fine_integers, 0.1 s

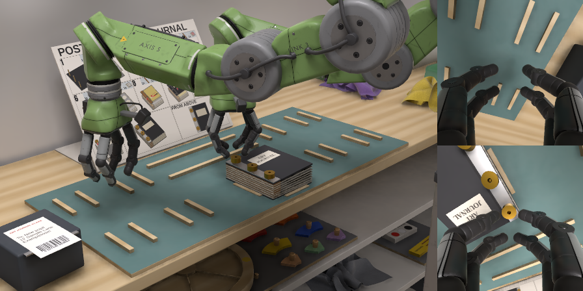R 462 36 77, 0 0 -100, 49 87 0, 25, tips 18 -21 147, 18 19 146, -18 12 143, -18 -11 143. L 481 330 109, 0 0 -100, -32 95 0, 32, tips 18 24 147, 18 -24 146, -18 -24 147, -18 24 146. Base. Camera -496 939 626, 69 -62 -38, -67 -74 -2
46180,3637,7706,7922,30393,-16,2457,1824,-2114,14665,1842,1943,14639,-1842,1219,14341,-1842,-1126,14317,48144,32969,10937,-5132,30959,-29,3247,1850,2406,14669,1842,-2441,14616,-1842,-2381,14670,-1842,2384,14641,0,0,0

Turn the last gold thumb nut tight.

46393,4426,7735,197,31416,-29,2608,1824,-2180,14664,1842,2038,14634,-1842,1939,14611,-1842,-2026,14617,48130,32976,10944,-5152,30949,-32,3247,1849,2328,14664,1842,-2502,14699,-1842,-2347,14679,-1842,2314,14632,-2,-13,-4
